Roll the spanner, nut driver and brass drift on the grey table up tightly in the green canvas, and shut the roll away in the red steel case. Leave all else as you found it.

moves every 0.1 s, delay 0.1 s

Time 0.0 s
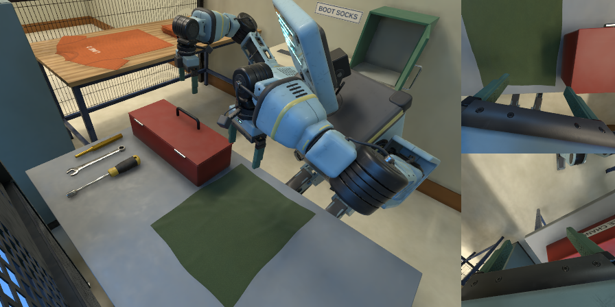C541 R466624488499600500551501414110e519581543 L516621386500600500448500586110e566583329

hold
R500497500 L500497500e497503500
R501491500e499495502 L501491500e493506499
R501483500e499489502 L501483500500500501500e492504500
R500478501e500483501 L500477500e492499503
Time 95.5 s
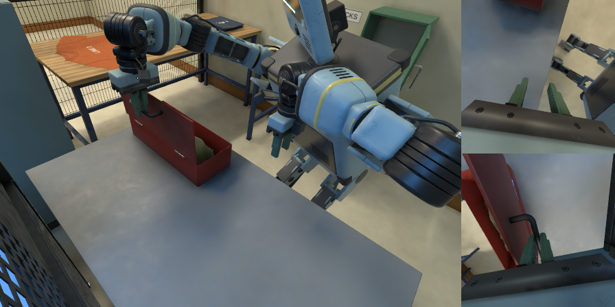C541 R445604406500600500430500428010e475569474 L542618387500600500569500572040e579563319

R526500526e498494536
R528504528
R527509527
R526513525
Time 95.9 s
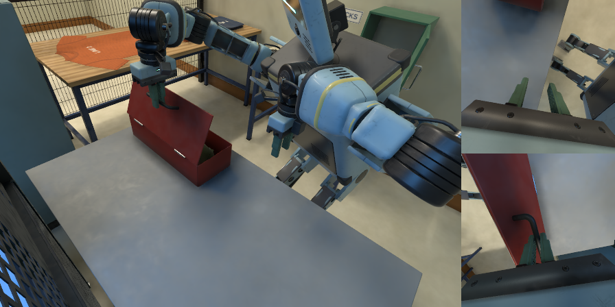C541 R455604417500600500430500428010e473567490 L542618387500600500570500572040e579563319

R524518523
R523522522
R520526519
R517527516
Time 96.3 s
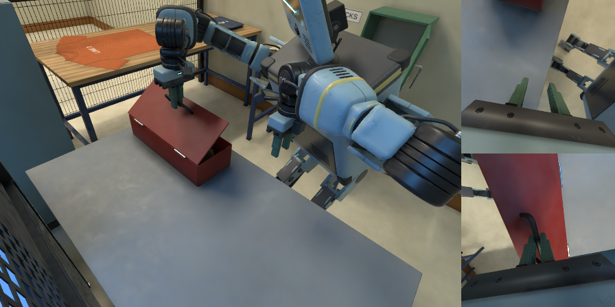C541 R466612428500600500431500428010e472571503 L542618387500600500569500572040e579563319

R512525511e500509516
R509522508e500507510
R506515505e500505506
R504509502 L500500500
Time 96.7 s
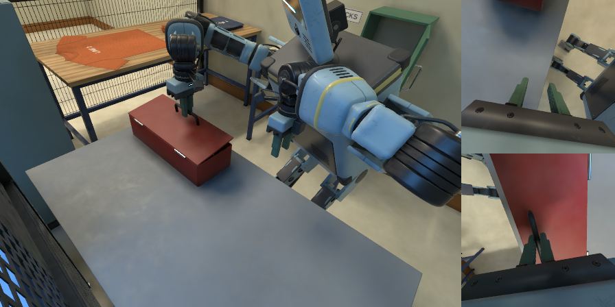C541 R472623434500600500431500428010e472575510 L542618387500600500569500572040e579563319

R502503501
hold
hold
hold
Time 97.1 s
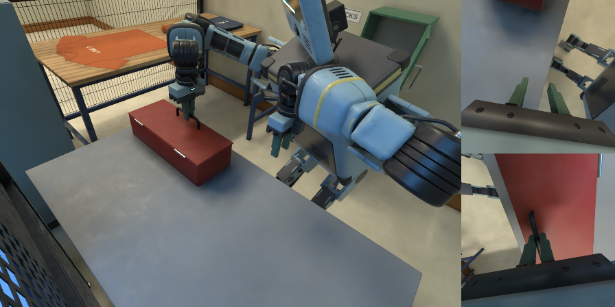C541 R472626435500600500431500428010e472577511 L541618387500600500569500572040e578563319

R501498499500500500514
hold
hold
hold
R499496500500500500505
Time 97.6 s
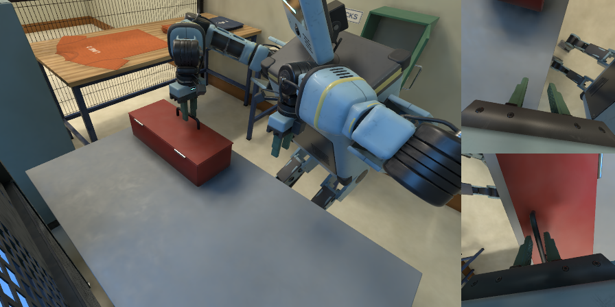C541 R473626435500600500431500428024e472576511 L542618387500600500569500572040e578563319

R499489500
R501479501500500500512
R503469503
R509468509500500500509
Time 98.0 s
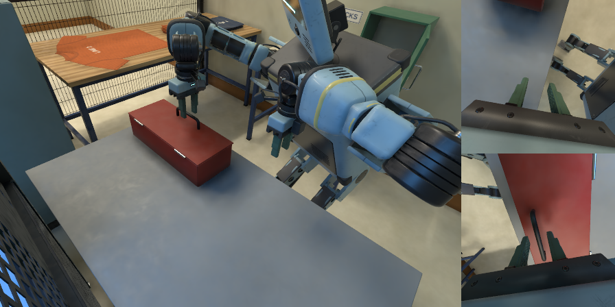C541 R473621435500600500431500428041e472575511 L542618387500600500569500572040e578563319

R517474518
R524482525500501500507e510492522
R528489529e511495527
R526494526501500500503e509498522
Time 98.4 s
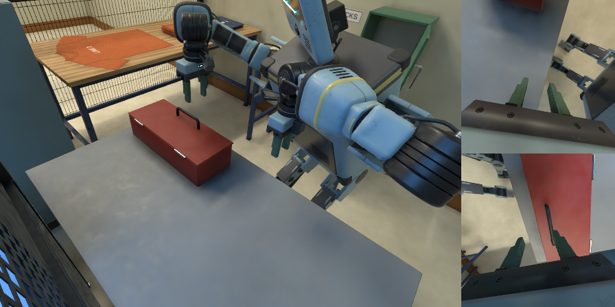C541 R480609442500600500430499428057e475570517 L542618387500600500569500572040e578563319

R518497519
R510499510
R504500504500500499500
hold
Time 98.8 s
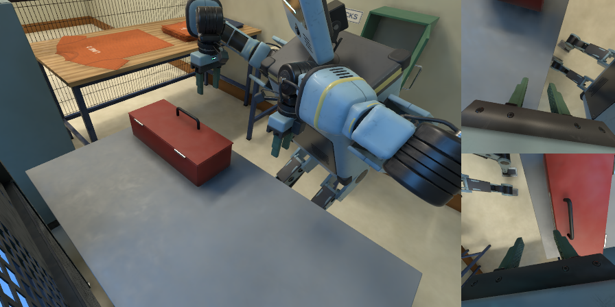C541 R488607451499600500430499428060e478570525 L542618387500600500569500572040e578563319

R500500500
hold
hold
hold
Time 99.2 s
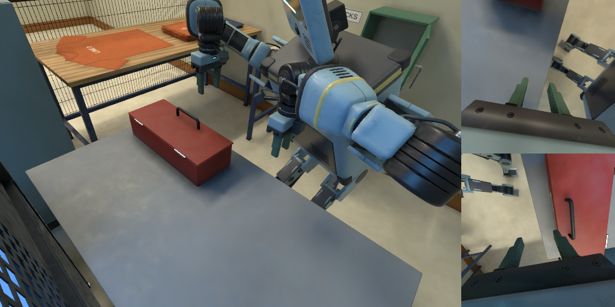C541 R488607451500600500430500428060e478570525 L542618387500600500569500572040e578563319

hold
hold
hold
hold
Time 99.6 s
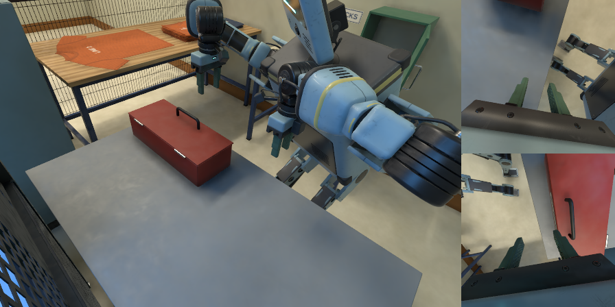C541 R488607451500600500430500428060e478570525 L542618387500600500569500572040e578563319

hold
hold
hold
hold
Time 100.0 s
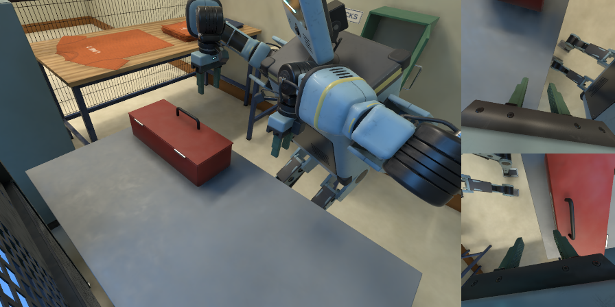C541 R488607451500600500430500428060e478570525 L542618387500600500569500572040e578563319

done
